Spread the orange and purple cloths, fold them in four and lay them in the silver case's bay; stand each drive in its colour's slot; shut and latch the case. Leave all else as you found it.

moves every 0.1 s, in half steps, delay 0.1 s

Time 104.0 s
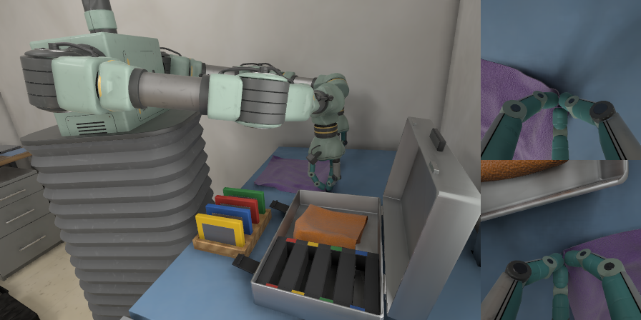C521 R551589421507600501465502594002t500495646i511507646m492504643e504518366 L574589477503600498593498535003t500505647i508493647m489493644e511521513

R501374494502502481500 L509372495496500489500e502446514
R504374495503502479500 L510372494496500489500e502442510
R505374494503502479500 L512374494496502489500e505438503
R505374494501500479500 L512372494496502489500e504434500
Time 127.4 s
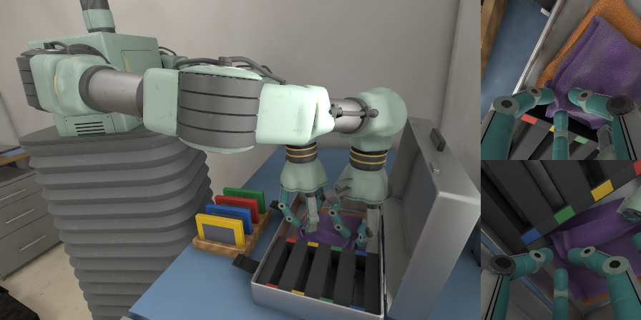C521 R547591360494600503495497600023t500480646i517510647m484509647e490515326 L525590372503600499581498559023t500519647i517490647m483490646e506523441

Li499500500
Lm500501500
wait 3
L498496504
R497496505 L499496506
hold
R497496505
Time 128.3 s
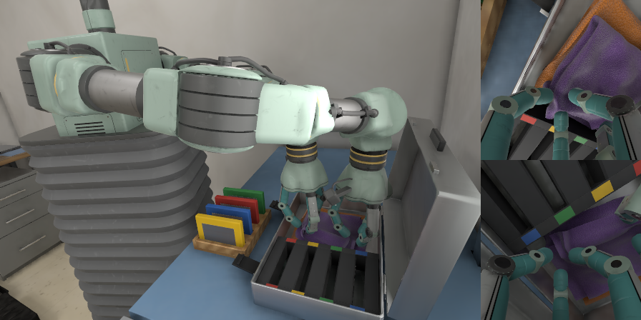C521 R547590360494600503495497600022t500481646i516510647m483509647e490515326 L525590372503600499581498559022t500519647i516490646m483491646e507523441

hold
hold
R496482503 L496482503
R496464503 L496464505
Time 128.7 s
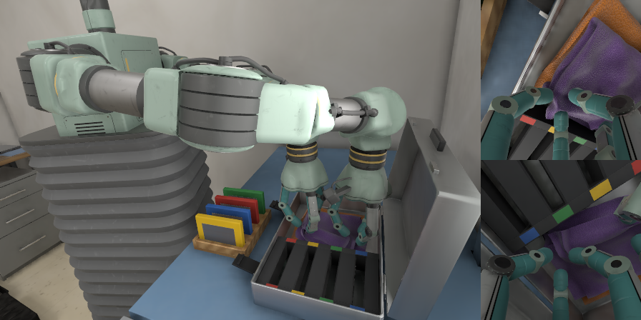C521 R547590360493600503495497600022t500481646i516510647m483509647e490515326 L525589372503600499581498559022t500519647i516490646m483491646e507522442

R496438505500496500500 L496440513500504500500
R492426507500490500500 L494426526500508500500e519462525
R486428511501480498500 L494428550500520500500e528466549
R479444516501470498500 L491444578502530501500e533472576
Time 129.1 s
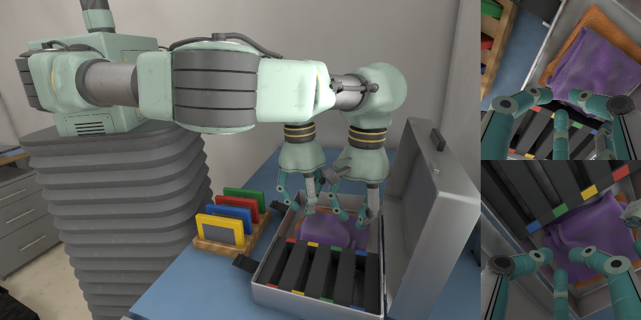C521 R546578361494600503488497599022t500481646i516510647m483509647e490507324 L524577377503600499584498554022t500519647i516490646m483491646e511516447

R474458521502462496500 L489460601501538503500e536472597
R473468525502458496500 L488468612501542503500e531474606
R470470526502456496500 L487474616502544501500e524476611
R468472525502454496500 L487474616504546502500e516478610
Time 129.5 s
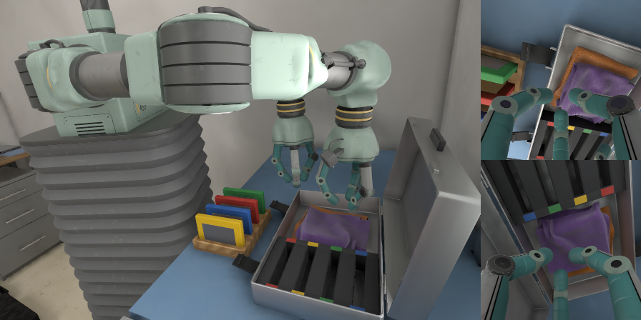C521 R541571365496600502463496593022t500481646i516510647m483509647e488502321 L523571396503600499595498530022t500519647i516490646m483491646e517510468

R469472523500454496500 L486474617504546502500e510474609
R469472523499454497500 L487472616504546502500
R471472524499454497500 L487474616502546501500
R471472524501454498500 L487474616501546503500
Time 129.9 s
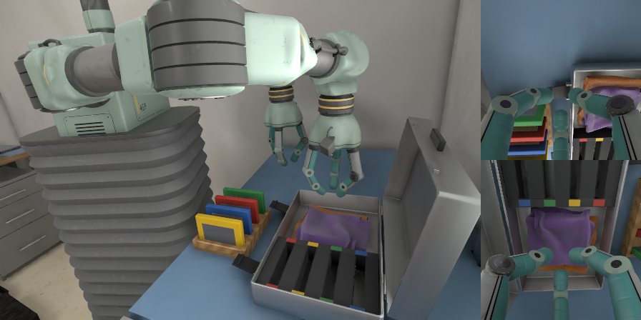C521 R536567369497600501436497577022t500481646i516510647m483509647e487498320 L521566418502600500600498500022t500519647i516490646m483491646e518505489

R471472524501454498500 L486474617501546503500
R470472526499456497500 L487474616501544503500
R471474524499458497500 L488474612502542501500
R472474522499460497500 L488476603502540501500
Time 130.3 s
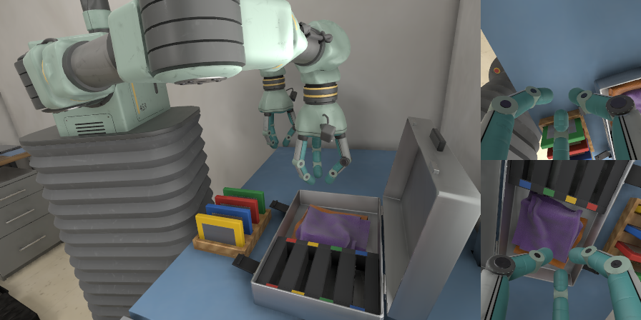C521 R531562374499600500417499555022t500481646i516510647m483509647e486494320 L519562440501600499596499471022t500519647i516490646m483491646e514499511

R479480516501468498500 L491480580502532501500
R484486510501478498500 L492488554502522501500
R491492505500488500500 L496492527502512501500
L497496510
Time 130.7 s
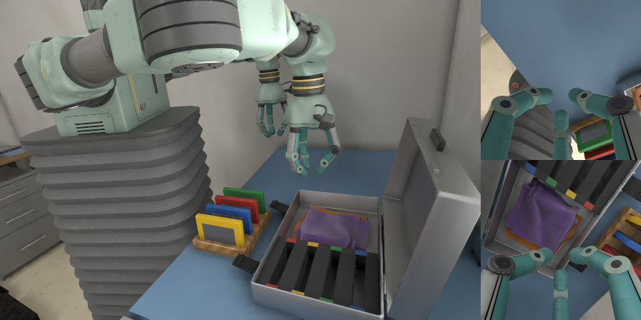C521 R528559376500600500408500540022t500481646i516510647m483509647e486492320 L518559452500600500589500455022t500519647i516490646m483491646e509496522

hold
hold
hold
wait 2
L496498498
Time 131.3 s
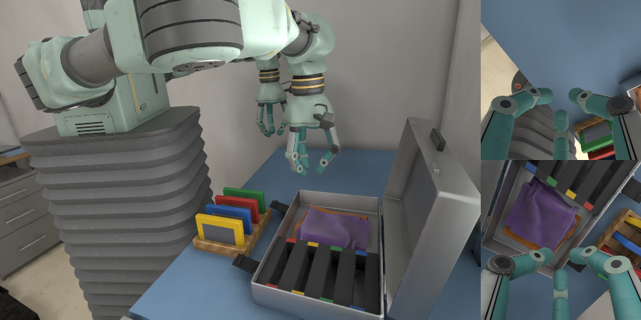C521 R528559376500600500408500540022t500481646i516510647m483509647e486492320 L518559452500600500589500455022t500519647i516490646m483491646e509496522

L497498496
hold
hold
hold
hold
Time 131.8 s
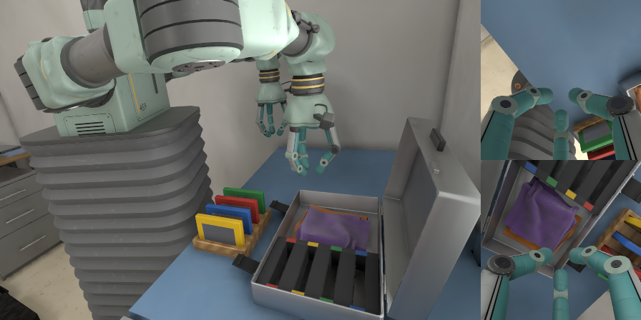C521 R528559376500600500408500540022t500481646i516510647m483509647e486492320 L518559452500600500589500455022t500519647i516490646m483491646e509496521

B500501496
B499503488
B498506478
B497508470
B497510462
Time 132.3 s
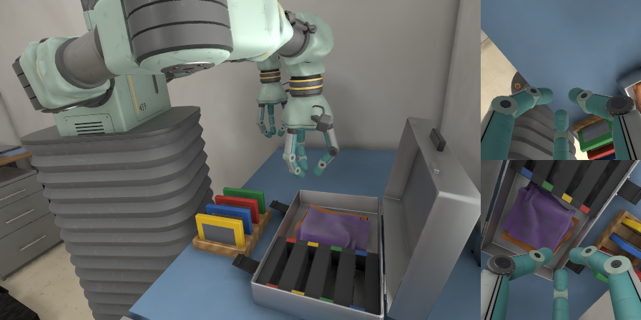C521 R525559373500600500410499544022t500481646i516510647m483509647e479492318 L518559449500600500587500451022t500519647i516490646m483491646e514496518

B497513454
B496515446
B495516440
B495518435
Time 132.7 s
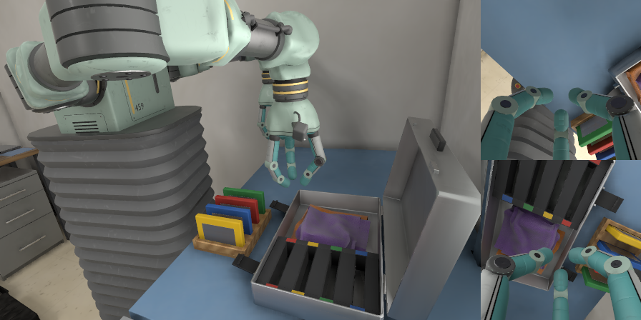C521 R515559362500600500418500557022t500481646i516510647m483509647e460492315 L519559439500600500579500439022t500519647i516490646m483491646e526496507

B495519429
B495520424
L499498502 B495522421
B494523419
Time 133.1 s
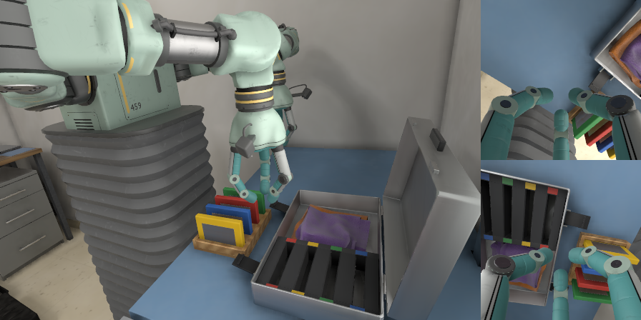C521 R497559350500600500432500573022t500481646i516510647m483509647e433492316 L518559424500600500564500423022t500519647i516490646m483491646e539496488

B494523418
B494522417
B495522417
B495522419
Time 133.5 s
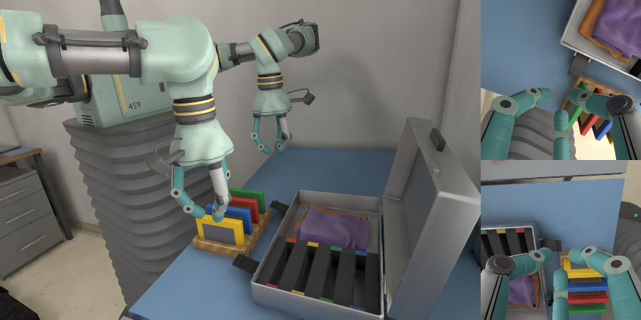C521 R474559342500600500452500588022t500481646i516510647m483509647e403492324 L512559408500600500543500410022t500519647i516490646m483491646e549496465

B495522421
B494521424
B495520428
B495518434
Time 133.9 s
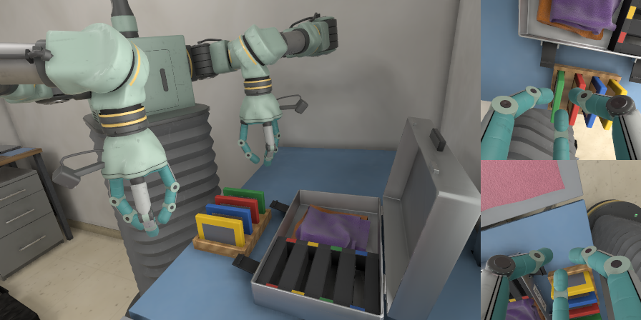C521 R451559338500600501474499596022t500481646i516510647m483509647e379492337 L504559394500600500521500402022t500519647i516490646m483491646e553496441

B496516440
B496515446
B496513453
B497510461
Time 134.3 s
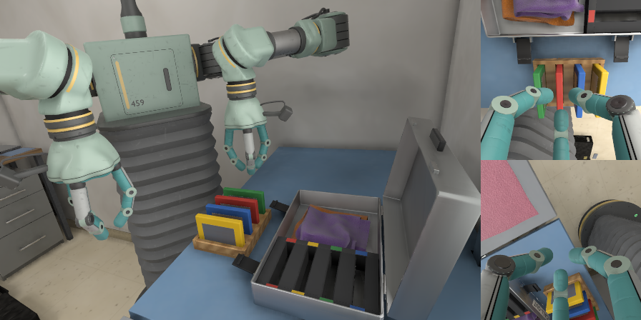C521 R434559340500600500491500600022t500481646i516510647m483509647e363492350 L496559385500600500504500400022t500519647i516490646m483491646e552496425

B498508469
B498506477
B499504486
hold
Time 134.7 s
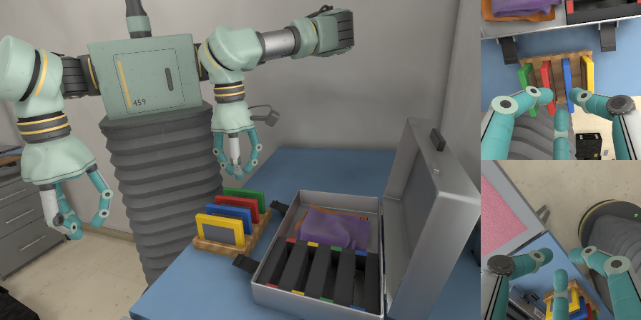C521 R426559341500600500500500600022t500481646i516510647m483509647e357492357 L491559381500600500495500400022t500519647i516490646m483491646e551496417

hold
hold
hold
hold
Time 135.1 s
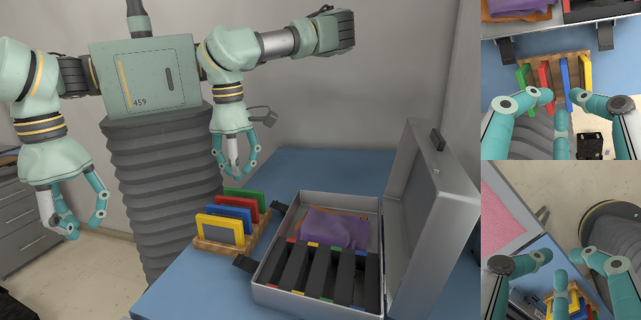C521 R425559341500600500500500600022t500481646i516510647m483509647e357492357 L491559381500600500495500400022t500519647i516490646m483491646e551496417

L492504498500506500500t500505500i505497500m496497500
L483514494500514500500t500506500i506497500m495497500
L468530487500526500500
L458542482500534500500t500503500
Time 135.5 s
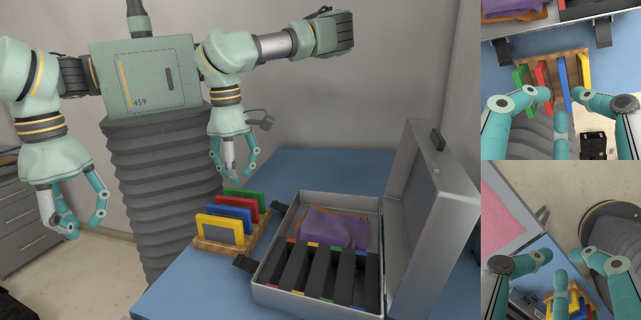C521 R425559341500600500500500600022t500481646i516510647m483509647e357492357 L487563379500600500484500401033t500525647i521488646m479488646e548497414

L451550477500540500500
L453548478500540500500
L461538484497534501500
L474524490497524501500
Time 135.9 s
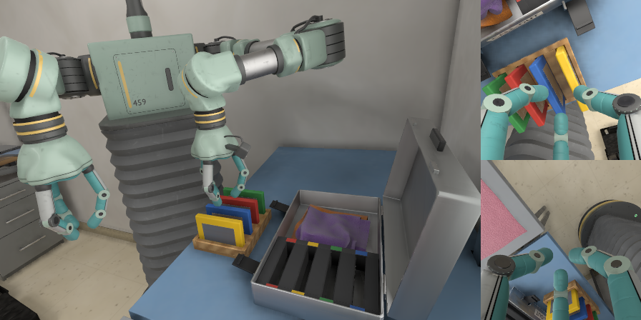C521 R425559341500600500500500600022t500481646i516510647m483509647e357492357 L479571375500600500462500407035t500526647i522487647m478488646e541502407

L486512498
hold
hold
hold
hold
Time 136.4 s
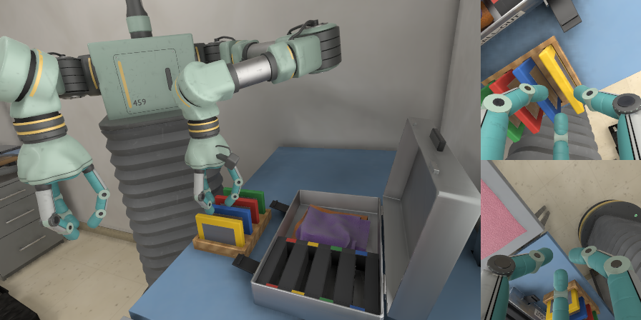C521 R425559341500600500500500600022t500481646i516510647m483509647e357492357 L478573375500600500458500409035t500526647i522487647m478488646e540503406

L502510501
L503524499
L503540499
L500546500
L499542502
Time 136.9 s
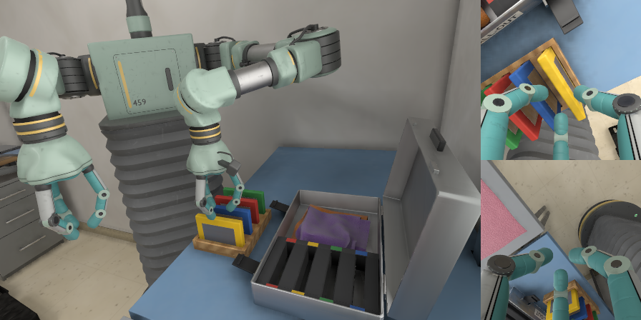C521 R425559341500600500500500600022t500481646i516510647m483509647e357492357 L478579374500600500458500409035t500526647i522487647m478488646e539507405

L501530503
L501514503
hold
hold
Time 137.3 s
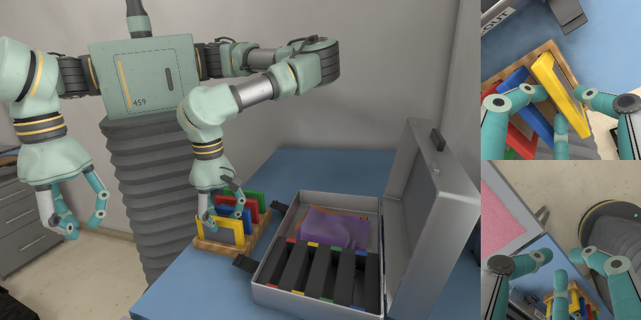C521 R425559341500600500500500600022t500481646i516510647m483509647e357492357 L478584374500600500458500409035t500526647i522487647m478488646e539510405

hold
Lt500492500i493504500m507504500
Lt500498499i497502499m503501499
Lt500491496i489507495m511506495
Lt500495500i496502500m504502500
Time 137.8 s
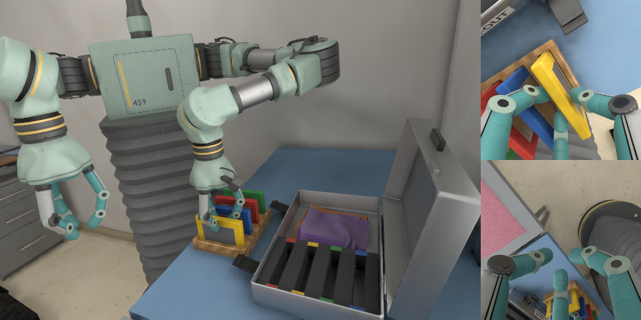C521 R425559341500600500500500600022t500481646i516510647m483509647e357492357 L478584374500600500458500409020t500519645i515491644m485491644e539510406

Lt500498501i498501501m502501501
Lt500505501i500500502m495497502
Lt500505500i498502501m495498501
Lt500491497i491506496m509506496
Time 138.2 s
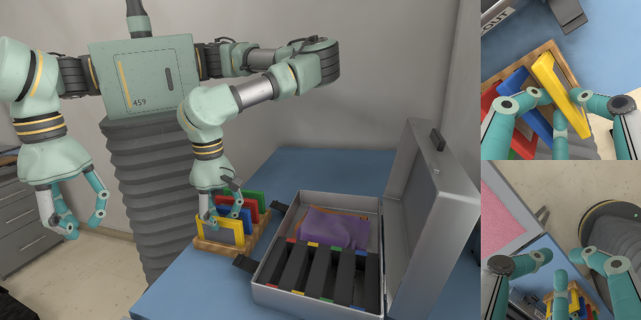C521 R425559341500600500500500600022t500481646i516510647m483509647e357492357 L478584374500600500458500409024t500522646i515491646m483489646e539510406

Lt500481493i482511489m520512489
Lt500476489i477513483m527516483
Li481514485m519513487
Lt500479489i486514488m513513490
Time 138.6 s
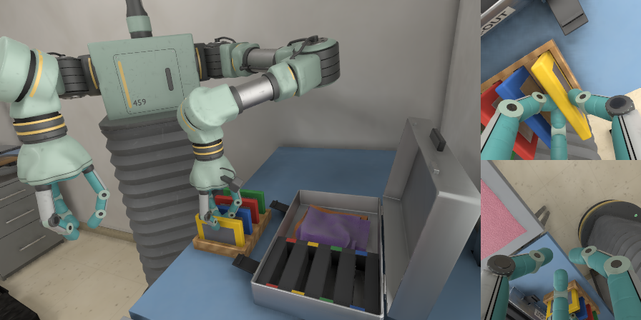C521 R425559341500600500500500600022t500481646i516510647m483509647e357492357 L478584374500600500458500409008t500517646i506493643m494493642e539510406

hold
Li487515488
Lt500478488m512514490
hold
Lt500479489i488516489m511514491
L499496502
L499488502
L499478502500498500500
L501460503500496500500t500478488i489517489m510515491
L502446501500490500500
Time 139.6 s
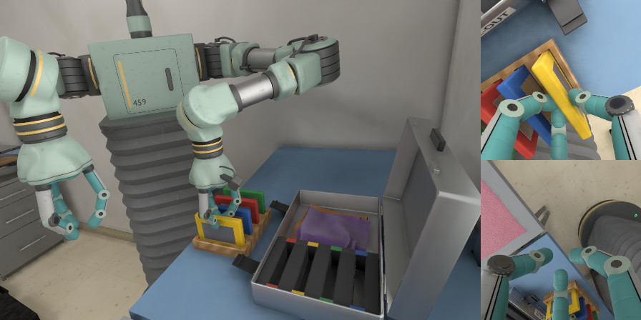C521 R425559341500600500500500600022t500481646i516510647m483509647e357492357 L478582374500600500458500409008t500517646i506493643m494493643e539508406

L508432497499478502500
L515428492497464501500
L531438482496448503500t500477487i490517489m508515491
L542454472496438503500
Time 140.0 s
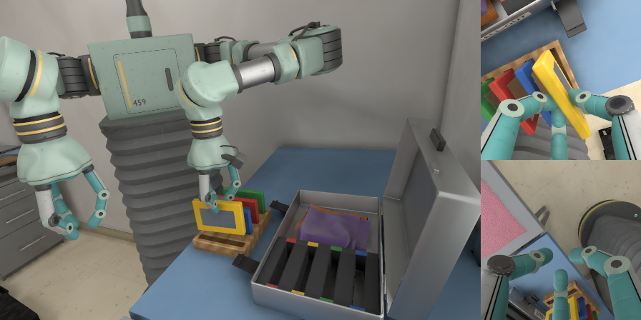C521 R425559341500600500500500600022t500481646i516510647m483509647e357492357 L480570373500600499474499403008t500518646i506493643m494493643e542502408

L558472461496430503500
L568484455496428505500i491517489m507515492
L574494451497428505500
L575496450497428505500
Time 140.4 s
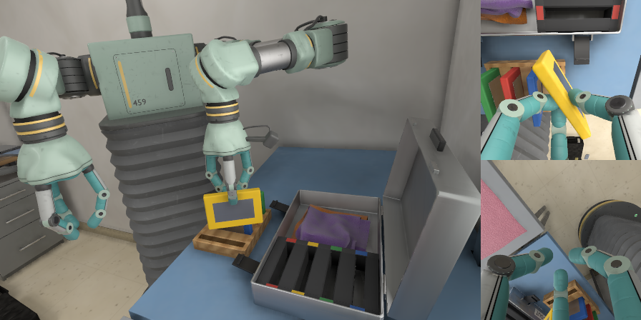C521 R425559341500600500500500600022t500481646i516510647m483509647e357492357 L491566365498600496520496402008t500518646i506494643m494493643e547502412

L575496450497428505500i492518490m506515493
L573498449496428505500
L573502451497428507500
L569504453497430507500
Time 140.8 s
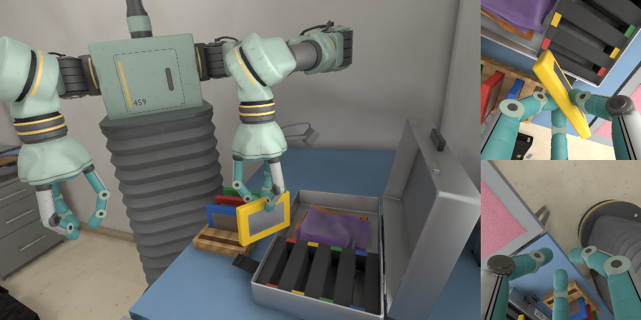C521 R425559341500600500500500600022t500481646i516510647m483509647e357492357 L505566354497600493563497422008t500518646i506494643m494494643e550505415

L558512461497438505500t501476486i493518490m505515493
L543518470497450505500
L527522482498466504500t501476486m504515494
L516518490499478502500
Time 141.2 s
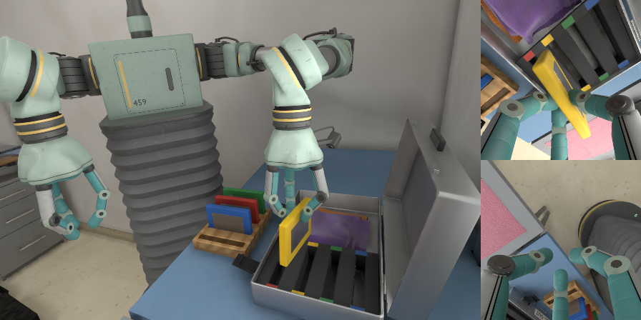C521 R426559341500600500500500600022t500481646i516510647m483509647e357492357 L516569347495599491588500452008t500518646i506494643m494494643e550509416

L505510498
hold
L496496503498500499500t501476485i493518491m503516494
L499494502
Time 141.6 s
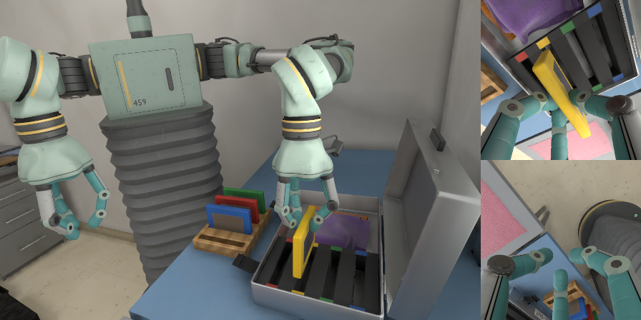C521 R425559341500600500500500600022t500481646i516510647m483509647e357492357 L517572346495599490591500458008t500518646i506494643m493494643e550511416

hold
L499496502t500479489i484512486m517512486
L499498502
L498502504496500500500
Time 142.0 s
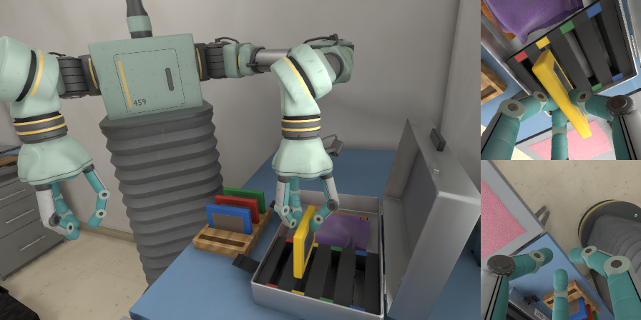C521 R425559341500600500500500600022t500481646i516510647m483509647e357492357 L517571346496599490591500458008t500518646i506493643m494493643e550511416

L498510504493500501500
L498516504
L500520504
L501514507
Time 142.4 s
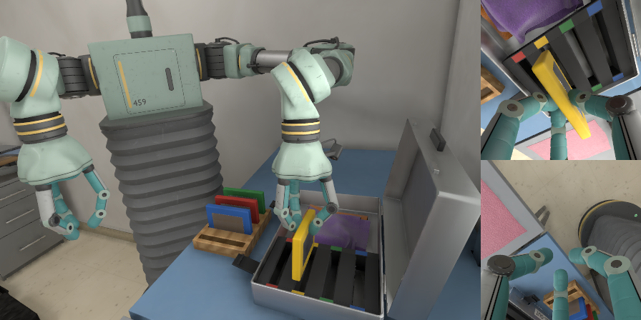C521 R425559341500600500500500600022t500481646i516510647m483509647e357492357 L517574346495599487591499458008t500517646i506493643m494493643e551513417

L503508508501500498500
L500508504504500497500
L497514501509500495500m515513487
L494518495512500494500
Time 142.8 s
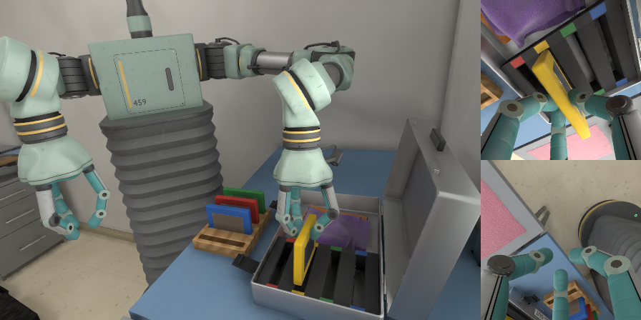C521 R426559341500600500500500600022t500481646i516510647m483509647e357492357 L518577346496599488591498458008t500517646i506493643m494493643e550514416

L493522492512500494500
L493528492509500495500
L495530496508500497500
L496520498
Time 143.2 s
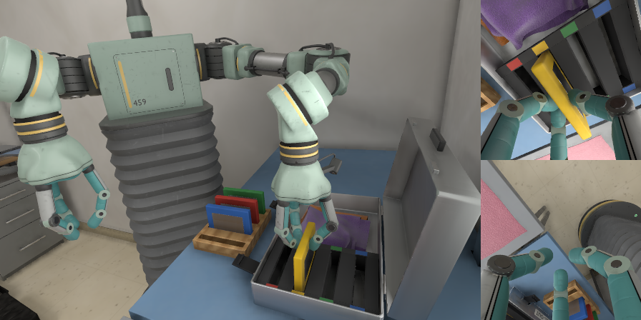C521 R425559341500600500500500600022t500481646i516510647m483509647e357492357 L517583345500600496591499458007t500517646i506493643m494493643e545516412

L497508501
hold
hold
hold
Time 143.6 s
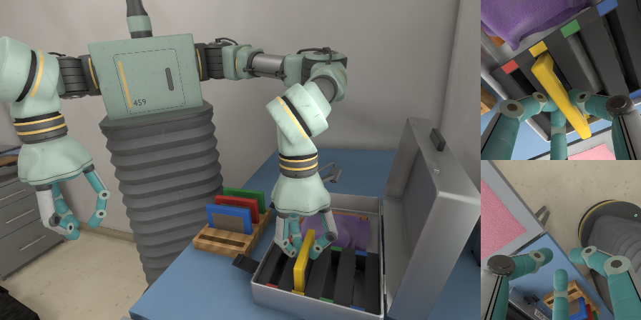C521 R425559341500600500500500600022t500481646i516510647m483509647e357492357 L517585344500600497591499458008t500517646i506493643m494493643e544516411

Lt500489495i492507494m508507494
Lt500499500i499500500m501500500
Lt500502500i501499500m499499500
Lt500503500i502499500m498499500
Lt500503499i503499499m497499499
Lt500504500i507497501m493497501
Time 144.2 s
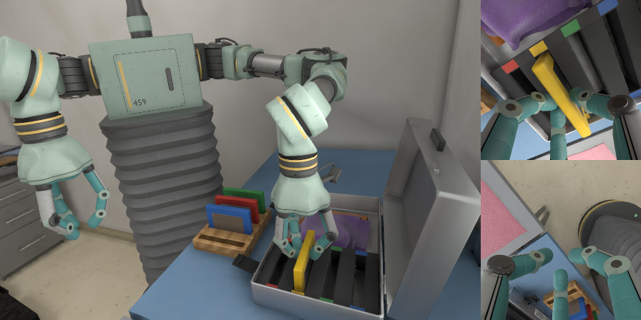C521 R425559341500600500500500600022t500481646i516510647m483509647e357492357 L516584344500600497591499458013t500521646i508491643m492492643e544516411

Lt500504500i510497502m491497502
Lt500501501i510497503m490497503
hold
Lt500500501i504499502m495499502
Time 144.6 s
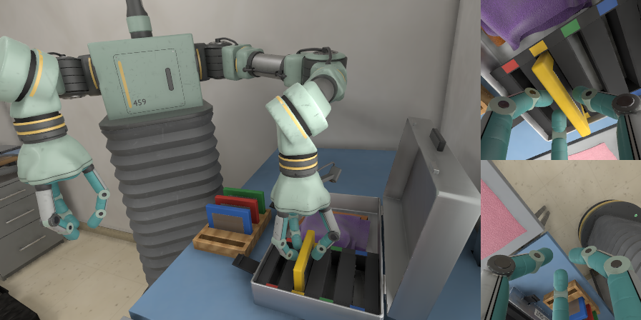C521 R425559341500600500500500600022t500481646i516510647m483509647e357492357 L517584344500600497591499458027t500524646i517489645m483489645e544516411

Li503500501
hold
hold
L498486504501502498500t500502499i502499500m498499500
L497472505501508498500
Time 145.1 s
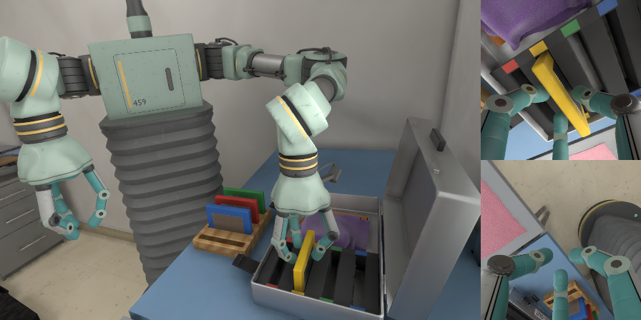C521 R425559341500600500500500600022t500481646i516510647m483509647e357492357 L517584344500600497591499458031t500524647i521488647m480488646e544516411

L494454508500520500500t500501500
L489446514500532500500
L478444527501546498500
L465450541501558498500
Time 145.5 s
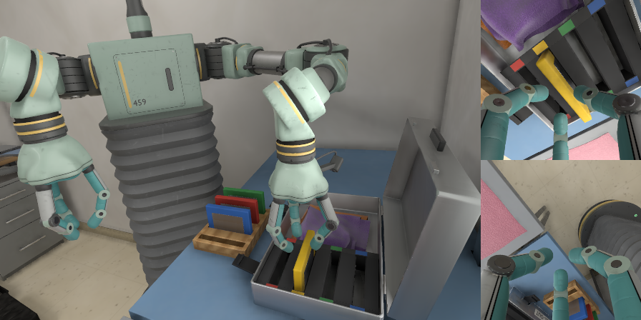C521 R425559341500600500500500600022t500481646i516510647m483509647e357492357 L515575347500600497581498441035t500525647i522487647m478487646e546510412

L453466555501568498500
L445482564501572498500
L439494571503572499500
L437498572503572499500
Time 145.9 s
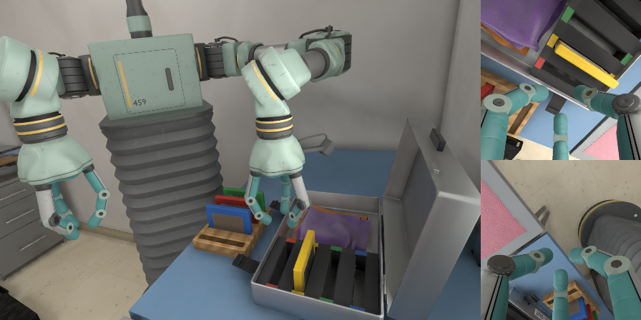C521 R425559341500600500500500600022t500481646i516510647m483509647e357492357 L506571356500600497551497414035t500525647i522487647m478487646e549505414

L438500574503572499500
L438500574503572499500
L438502574503572499500
L437504572503570499500
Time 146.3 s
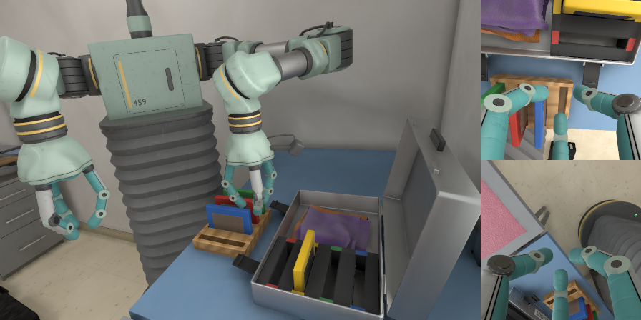C521 R425559341500600500500500600022t500481646i516510647m483509647e357492357 L495571370500600499506499400035t500525647i522487647m478487646e549503415

L442506565502564501500
L450506558502556501500
L464504543502542501500
L476502531502528501500
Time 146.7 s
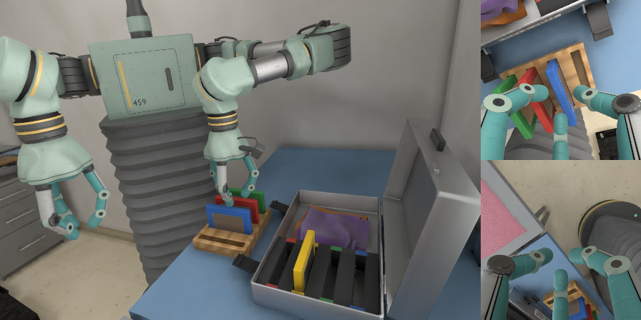C521 R425559341500600500500500600022t500481646i516510647m483509647e357492357 L484573382500600499466499406035t500525647i522487647m478487646e547503412

L489500514500514500500
hold
L499498502
hold
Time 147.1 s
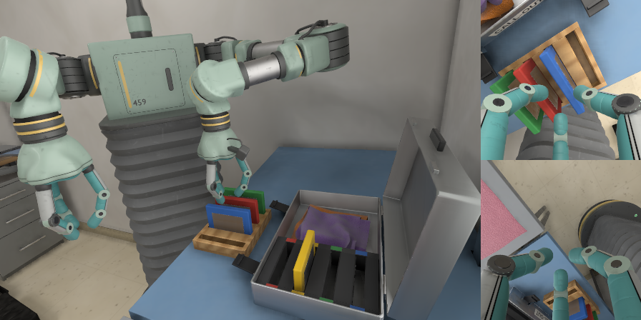C521 R425559341500600500500500600022t500481646i516510647m483509647e357492357 L482573385500600500457500410035t500525647i522487647m478487646e546503412

hold
L499510502
L500524500500498500500
L500540500
L500546500
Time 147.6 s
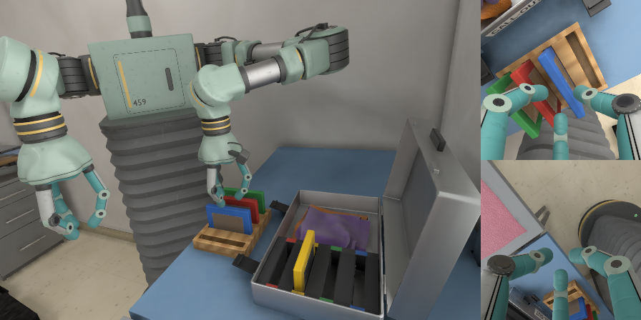C521 R425559341500600500500500600022t500481646i516510647m483509647e357492357 L482579384500600500458500409035t500525647i522487647m478487646e546506411

L499542502
L499530502
L501514503
hold
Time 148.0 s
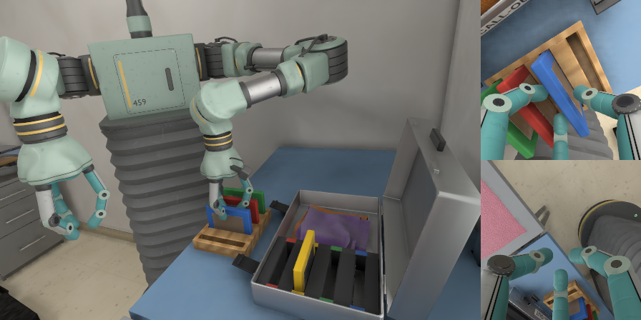C521 R425559341500600500500500600022t500481646i516510647m483509647e357492357 L482584384500600500458500409035t500525647i522487647m478487646e545510411

hold
hold
Lt500495500i496502500m503502500
Lt500489500i490506500m509506500
Lt500494498i493504498m507504498
